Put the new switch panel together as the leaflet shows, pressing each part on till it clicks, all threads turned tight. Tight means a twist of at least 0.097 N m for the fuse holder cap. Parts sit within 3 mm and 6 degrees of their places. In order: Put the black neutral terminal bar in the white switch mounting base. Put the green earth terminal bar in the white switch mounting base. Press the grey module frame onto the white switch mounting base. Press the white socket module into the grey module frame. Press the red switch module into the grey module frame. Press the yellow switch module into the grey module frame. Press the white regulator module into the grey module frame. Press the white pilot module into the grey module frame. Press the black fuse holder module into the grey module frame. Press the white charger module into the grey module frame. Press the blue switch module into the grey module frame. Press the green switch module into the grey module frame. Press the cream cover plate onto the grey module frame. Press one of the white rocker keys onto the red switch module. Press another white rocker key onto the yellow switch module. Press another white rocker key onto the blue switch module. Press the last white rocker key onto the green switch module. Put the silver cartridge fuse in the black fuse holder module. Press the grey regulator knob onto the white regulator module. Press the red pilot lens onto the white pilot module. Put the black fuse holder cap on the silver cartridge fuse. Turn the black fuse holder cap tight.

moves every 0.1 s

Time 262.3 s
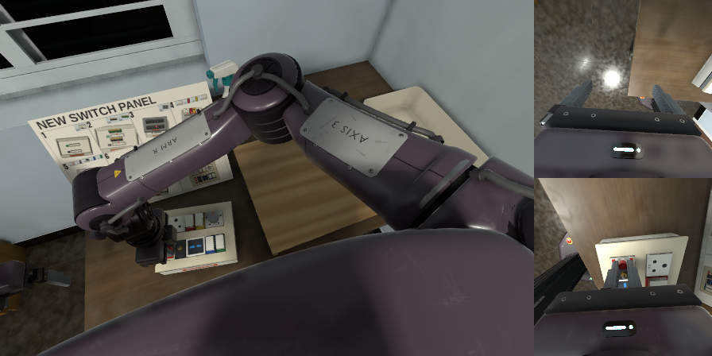C560 R436660285500600500484500599014e500561309 L375648259500600500594500534110e372553191 E480560

R502500499
hold
hold
R502502499
R501506499
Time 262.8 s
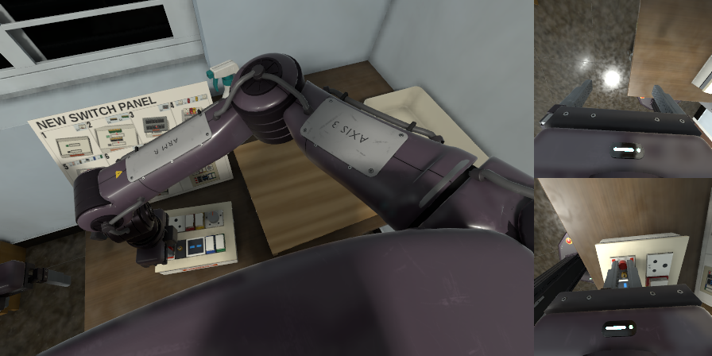C560 R437660285500600500484500599014e500561309 L375648259500600500594500534110e372553191 E480560

R501507499
R502510499
hold
hold
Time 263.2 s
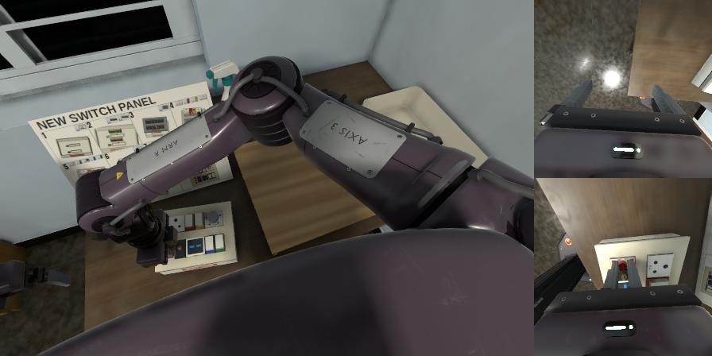C560 R436661285499600500484500599014e499562309 L375648260500600500594500534110e371553191 E480560

R502505499
R502501499
hold
R502500499
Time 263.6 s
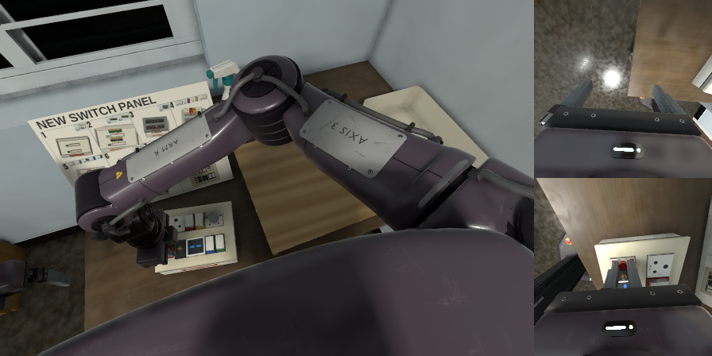C560 R437661285500600500484500599014e500561308 L375648259500600500594500534110e372553191 E480560

hold
hold
R502500499500500500510
R502499499500500500507
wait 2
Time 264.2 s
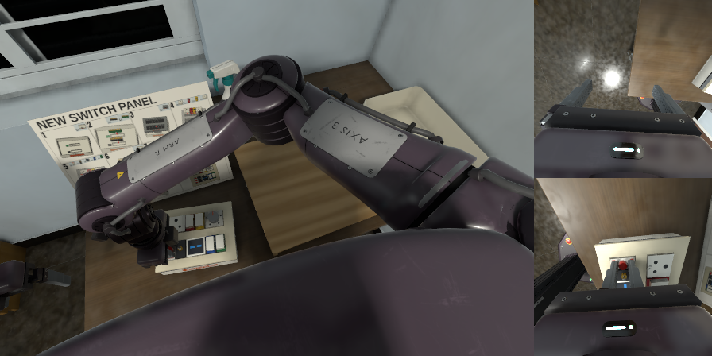C560 R437661284500600500484500599024e500561308 L375648259500600500594500534110e372553191 E480560

hold
hold
hold
hold
R504490502500499500509
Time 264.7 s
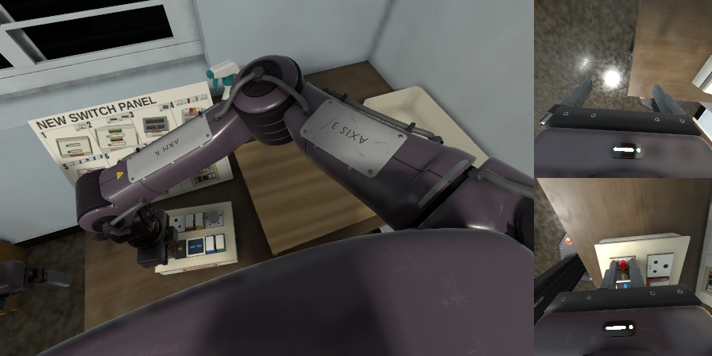C560 R437660284500600500484500599021e500561308 L375648259500600500594500534110e372553191 E480560

R510481505500498500500
R523482514500494500500e517482516
R535489522500488500500e528483522
R545495529500483500500e538486525
